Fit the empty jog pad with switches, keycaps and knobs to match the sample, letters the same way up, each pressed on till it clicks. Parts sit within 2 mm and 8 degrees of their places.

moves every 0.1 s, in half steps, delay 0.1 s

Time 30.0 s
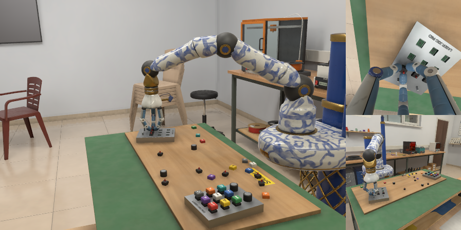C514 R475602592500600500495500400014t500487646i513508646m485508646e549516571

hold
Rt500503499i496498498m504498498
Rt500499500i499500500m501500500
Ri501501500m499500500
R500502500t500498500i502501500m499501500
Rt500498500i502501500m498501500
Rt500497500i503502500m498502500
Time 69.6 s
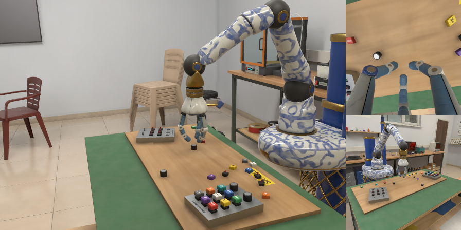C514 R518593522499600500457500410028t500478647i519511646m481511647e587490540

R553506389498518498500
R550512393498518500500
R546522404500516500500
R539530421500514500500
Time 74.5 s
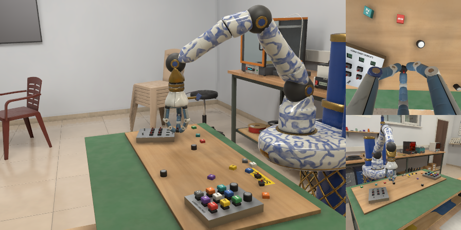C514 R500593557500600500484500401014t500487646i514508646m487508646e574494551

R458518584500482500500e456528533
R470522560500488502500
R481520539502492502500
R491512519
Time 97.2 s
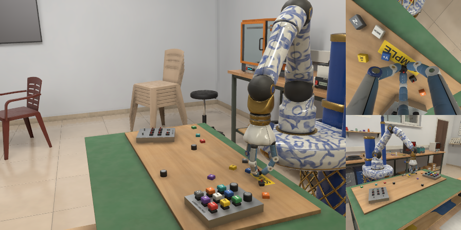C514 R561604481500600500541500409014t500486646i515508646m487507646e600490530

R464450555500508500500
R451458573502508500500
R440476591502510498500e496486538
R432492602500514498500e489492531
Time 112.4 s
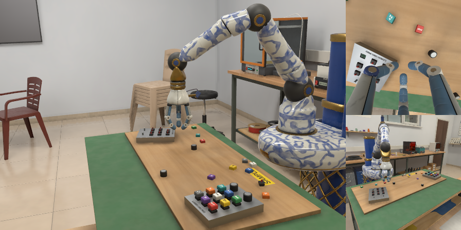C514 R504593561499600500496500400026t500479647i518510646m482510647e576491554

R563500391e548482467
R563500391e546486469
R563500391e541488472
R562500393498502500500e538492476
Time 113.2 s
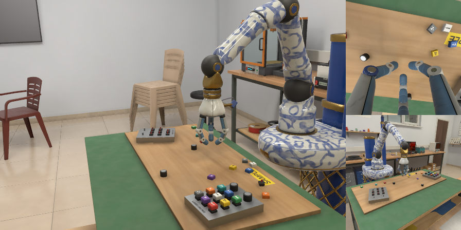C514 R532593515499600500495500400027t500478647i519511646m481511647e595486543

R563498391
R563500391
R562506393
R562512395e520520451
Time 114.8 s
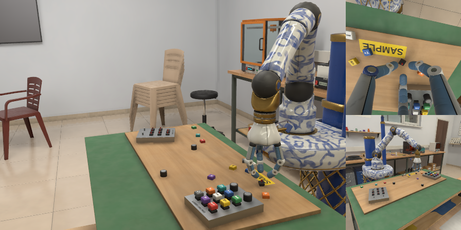C514 R561601468500600500495500400027t500478647i519511646m481511647e604494522

R497530504
R500528502
R500522502
R500514502
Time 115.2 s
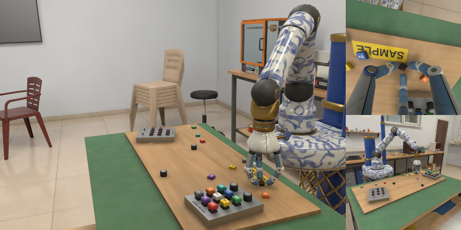C514 R561607468500600500495500400027t500478647i519511646m481511647e602496520

hold
R500502500
Rt500503500i498499500m503498500
Rt500505500i496498500m505497500
Rt500506500
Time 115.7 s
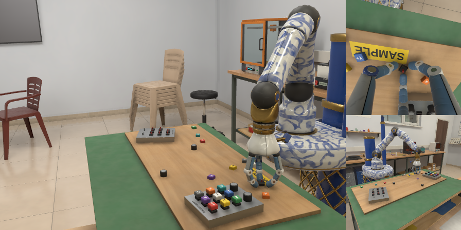C514 R561608468500600500495500400025t500479647i518510646m482510647e602497519

Rt500506500i496498500m505497500
Rt500506500i496497500m505497500
Rt500502500i499499500m501499500
Rt500504498i495497497m506497497
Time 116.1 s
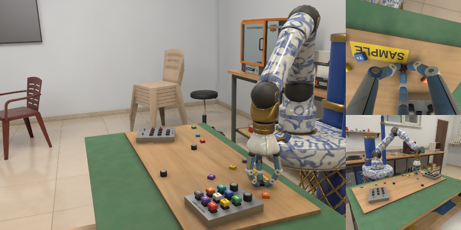C514 R561608468500600500495500400017t500485648i515509647m486508648e602497519

Rt500506496i491495495m510495494
hold
Rm508496495
Ri492496496m508496496
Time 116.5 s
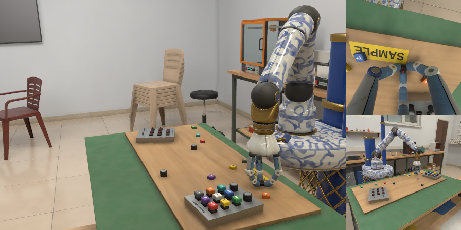C514 R561608468500600500495500400015t500486646i515508646m487507646e602497519

hold
hold
R500482500
R497462504
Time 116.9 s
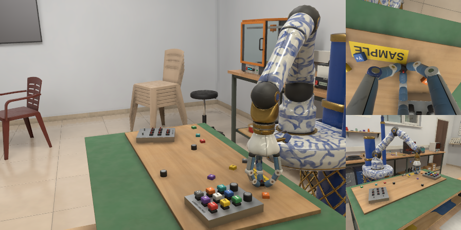C514 R561608468500600500495500400015t500486646i515508646m487507646e602497519

R491448519
R482446537
R468450560
R457458578
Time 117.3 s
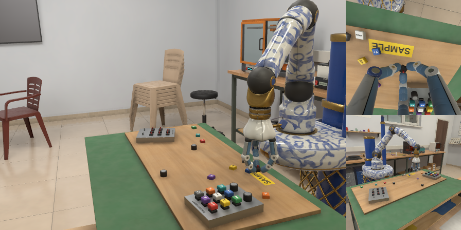C514 R558597474500600500495500400015t500486646i515508646m487507646e603492525

R447474597i491497496
R441490610
R436498615e484488538
R436500615
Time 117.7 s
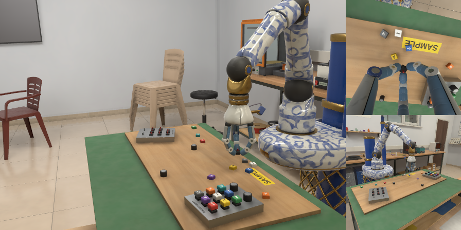C514 R546593495500600499495499400015t500486646i514508646m487507646e600486536

R438500615
R438500617502498500500
R438500615
R438500615
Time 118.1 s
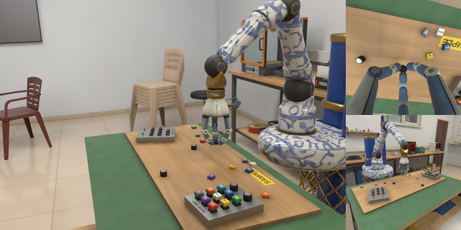C514 R532593519500600499496499400015t500486646i514508646m487507646e595485544

R438500615
R438500615
R436500615m509497496e459514517
R436500615
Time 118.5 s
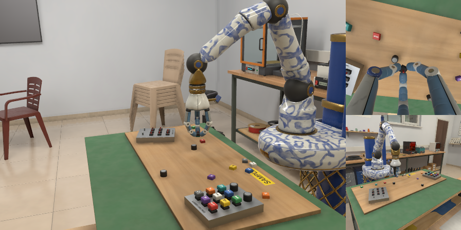C514 R518593544501600499496499400015t500486646i514509646m487507646e587486550

R438500615
R438498615
R438498615502498502500
R441502612
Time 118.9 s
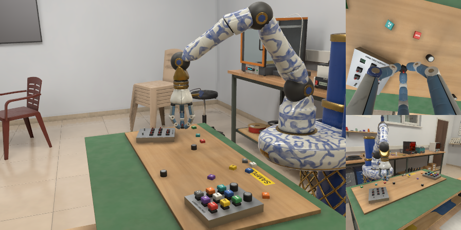C514 R504593568501600499496499400015t500486646i514509646m487507646e576491556

R447510599
R456516582502500500500e451538526
R468520558
R479520539
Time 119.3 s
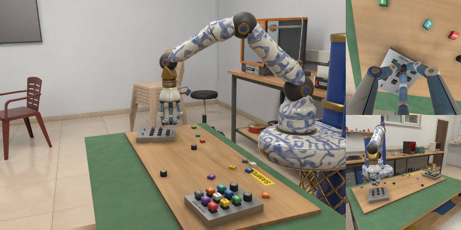C514 R493595588501600499497499400015t500486646i514508646m487507646e564498564

R491512519
R497506506
R500502498502500502500
hold
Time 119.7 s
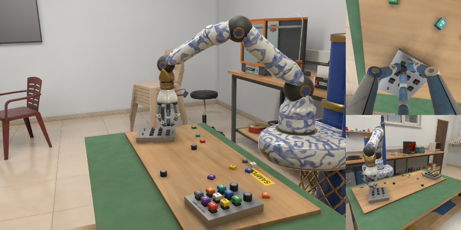C514 R491598591500600500497500400015t500486646i514509646m487507646e561502566

hold
R500500500
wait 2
R500510502498500500500
R498520502496502499500
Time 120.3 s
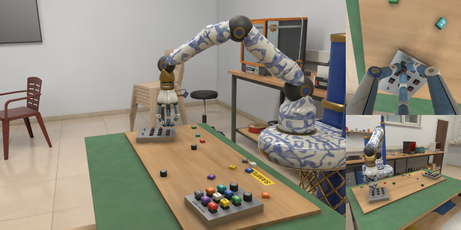C514 R491598591500600500497500400015t500486646i514509646m487507646e561501566

R498522502496502499500
R500516502
R502508500t500504499m510497496
R500504500
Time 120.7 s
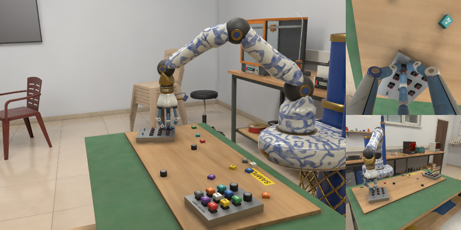C514 R491602591500600498496498400015t500486646i514509646m487507646e559503567

hold
R500502500
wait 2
Rt500502499i495498498m505498498
Rt500500499i499500500m501500500
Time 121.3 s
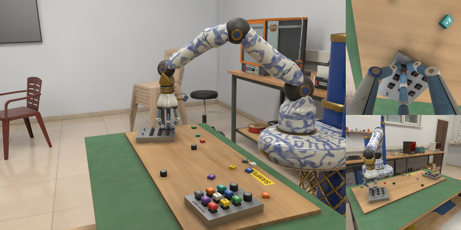C514 R491602591500600498496498400015t500486646i514509646m487508647e559503567

Rt500499500i501500500m499501500
Rt500498500i501501500m498501500
Rt500498500i502501500m498502500
Rt500497500i503502500m497502500
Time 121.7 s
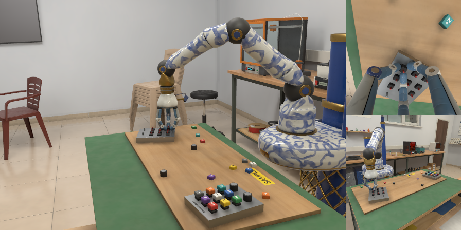C514 R491602591500600498496498400017t500485646i516509646m486508647e559503567

Rt500496500i503502500m497502500
Ri503502500m497502500
R500492500t500497500i503502500m497502500
R500474498504500501500t500497501
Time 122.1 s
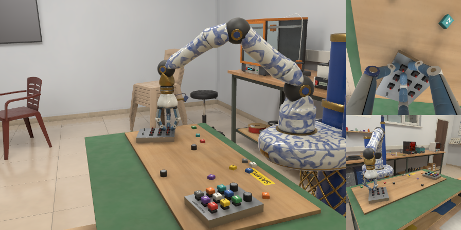C514 R491602591500600498496498400022t500482646i518510646m484510646e559503567

R500468498i500500501m499500500
R502482500t500500501i498499500m500499500
R500496502m501499500
Ri498499500
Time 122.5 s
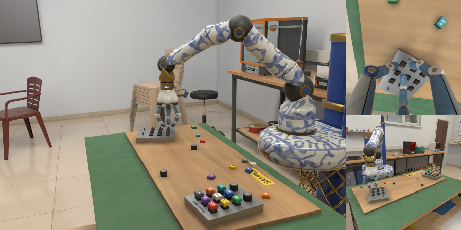C514 R491598591500600500496500400027t500479647i519511647m482511646e561501566

hold
Rt500506499i496498500m504498500
Rt500506500i496497500
Ri496497500m504498500
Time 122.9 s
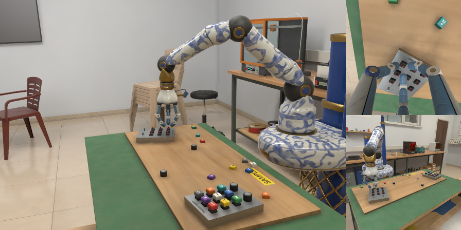C514 R491598591500600500496500400021t500483647i516510647m484509646e561501566

Rt500505500i496497500m504498500
Rt500505500i496498500m504498500
Rt500505500i495498500m504498500
Rt500505500i495498500m504498500
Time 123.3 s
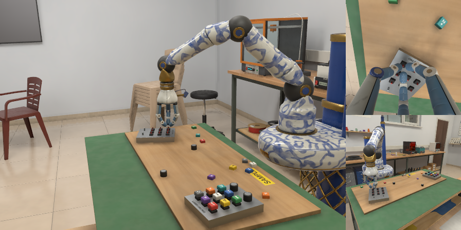C514 R491598591500600500496500400009t500489647i512507647m488507647e561501566

Rt500505500i495497500m504497500
Rt500505500i495497500m504497500
Ri495497500m504497500
R500506500m505497499
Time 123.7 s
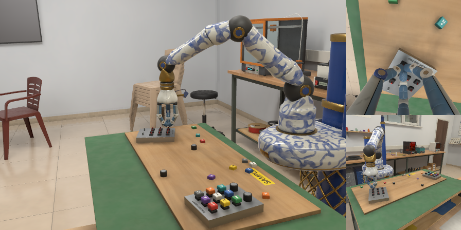C514 R491598591500600500496500400001t500493648i507505648m492505647e561501566

R500516502t500505498i495496497m505497498
R502522502t500506497i494496496m505497497
R502522502t500507497i493496496m506496497
R500522500t500507497i491495495m507496496
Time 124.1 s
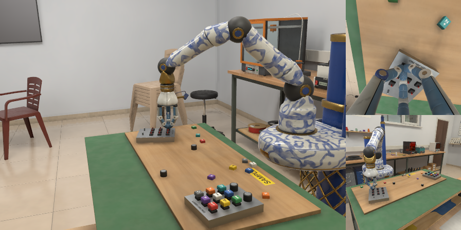C514 R491600592499600500496500400000t500495647i506504647m494503647e560502567

Rt500507497
Rm508496496
hold
hold
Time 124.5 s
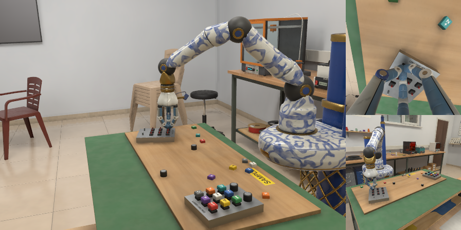C514 R491601592499600500496500400000t500496647i506504647m494503646e560502567

R498500498t500505497i493496497m506497497
R501480496500502498500t500502499i498498499m502499499
R511464486500512500500t500499500i501500500m499501500
R523456469500526500500t500495500i504502500m496502500
R537470451500542500500t500490499i508504499m492505500
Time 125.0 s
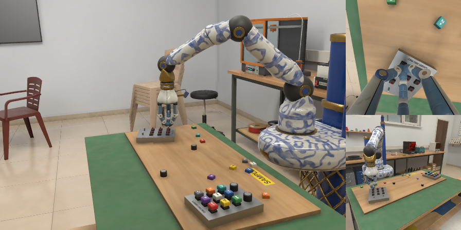C514 R492597591500600500492500400000t500494648i506504647m493503647e562500566

R547490437500556500500t500486499i512506499m488507500e543470450
R560498423500570500500t500487499i511506500m489507500
R567498412498578500500t500492500m494504500
R572498407498582498500
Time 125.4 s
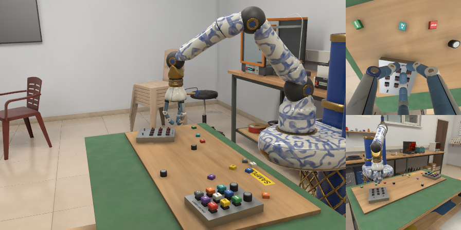C514 R502593578499600500454500411021t500481647i516509646m483509647e572493557

R572500407498584498500
R572500407498584498500
R570500406498584500500e565482462
R570500406498584500500e565484464
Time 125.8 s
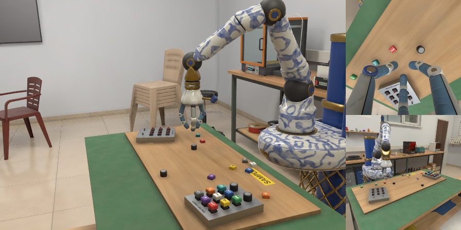C514 R518593558499600500411500454028t500478647i519511647m481511646e587487548

R572500407498584498500e563488472
R572500407498584498500e562490478
R572500407498584500500e560492480
R572500407498584500500e559496477
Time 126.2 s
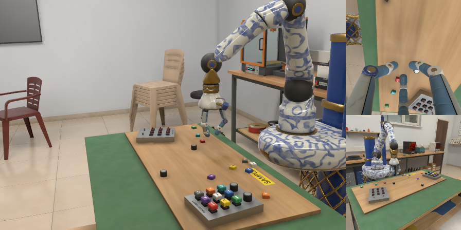C514 R534593539499600501401499515028t500478647i519511647m481511646e601484542

R572500407496586497500e559500473
R572504407496584497500
R570512408498582500500
R562522419498572500500
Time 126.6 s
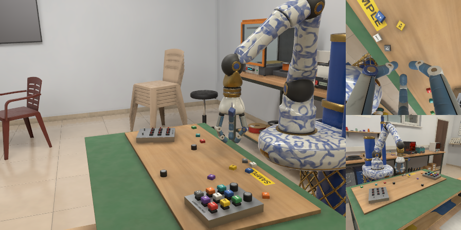C514 R550593519500600500428500570028t500478647i519511647m481511646e614484536

R552530434498560498500
R536530453498544498500
R523524469498528500500
R512514486498514500500
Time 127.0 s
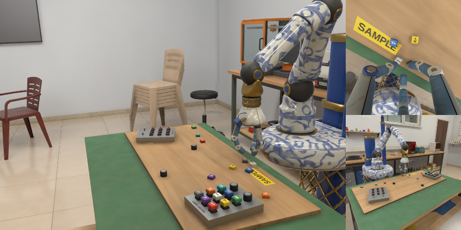C514 R561599505500600501466499594028t500478647i519511647m481511646e623489527

hold
R500500500
hold
hold
R500512502
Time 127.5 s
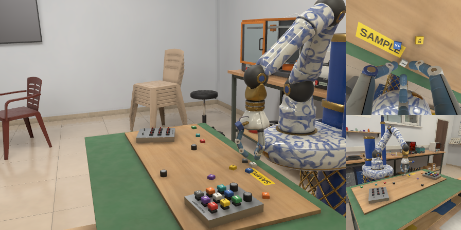C514 R563601503500600500472500596028t500478647i519511647m481511646e624490525

R499524504
R500530502
R500528500
R500520500
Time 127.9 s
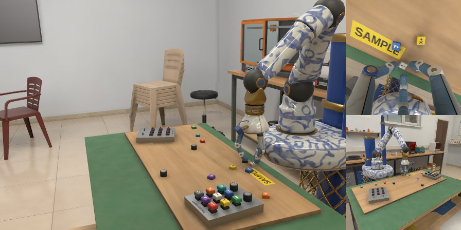C514 R563605503500600500472500596028t500478647i519511647m481511646e622491523

R500514500
hold
hold
hold
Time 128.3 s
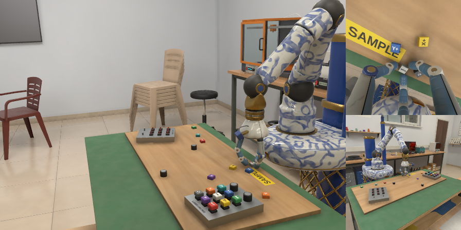C514 R563608503500600500472500596028t500478647i519511647m481511646e621492521

Rt500503500i497498500m502499500
Rt500505500i495497500m504498500
Rt500505500
Rt500505500i495497500m504498500
Rt500505500i499500500m500499500
